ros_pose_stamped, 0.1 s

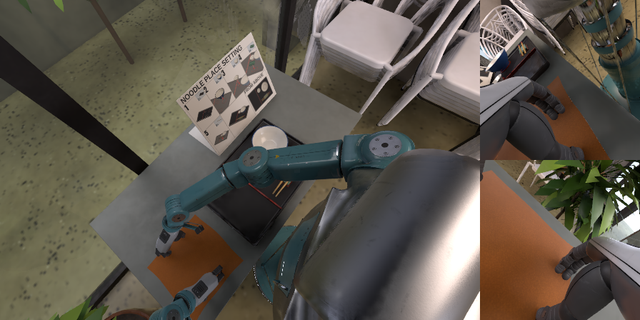R 505 153 815, 0 1 -100, 25 97 1, 56, tips 15 11 125, 21 82 126, 4 81 125. L 317 201 814, 0 0 -100, 25 97 0, 56, tips 15 -11 124, 21 -82 125, 4 -82 125. Base. Camera 222 61 1681, 23 -33 -91, -89 -46 -6
right_pose: {position: {x: 0.5050, y: 0.1533, z: 0.8148}, orientation: {x: 0.128, y: 0.992, z: 0.003, w: 0.000}}
right_gripper: {position: 0.0561}
right_thumb: {thumb_x: 0.0151, thumb_y: 0.0106, thumb_z: 0.1245}
right_index: {index_x: 0.0211, index_y: 0.0820, index_z: 0.1255}
right_middle: {middle_x: 0.0043, middle_y: 0.0814, middle_z: 0.1251}
left_pose: {position: {x: 0.3173, y: 0.2009, z: 0.8143}, orientation: {x: 0.127, y: 0.992, z: -0.002, w: 0.000}}
left_gripper: {position: 0.0559}
left_thumb: {thumb_x: 0.0153, thumb_y: -0.0106, thumb_z: 0.1240}
left_index: {index_x: 0.0211, index_y: -0.0815, index_z: 0.1249}
left_middle: {middle_x: 0.0043, middle_y: -0.0816, middle_z: 0.1247}
base: {forward: 0.0000, left: 0.0000, turn_left: 0.000}

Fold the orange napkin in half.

right_pose: {position: {x: 0.5049, y: 0.1525, z: 0.8106}, orientation: {x: 0.129, y: 0.992, z: 0.003, w: 0.001}}
right_gripper: {position: 0.0558}
right_thumb: {thumb_x: 0.0153, thumb_y: 0.0117, thumb_z: 0.1246}
right_index: {index_x: 0.0211, index_y: 0.0822, index_z: 0.1256}
right_middle: {middle_x: 0.0043, middle_y: 0.0821, middle_z: 0.1253}
left_pose: {position: {x: 0.3174, y: 0.2013, z: 0.8113}, orientation: {x: 0.126, y: 0.992, z: -0.001, w: 0.001}}
left_gripper: {position: 0.0564}
left_thumb: {thumb_x: 0.0154, thumb_y: -0.0109, thumb_z: 0.1240}
left_index: {index_x: 0.0210, index_y: -0.0822, index_z: 0.1250}
left_middle: {middle_x: 0.0042, middle_y: -0.0819, middle_z: 0.1248}
base: {forward: -0.0001, left: -0.0001, turn_left: 0.000}
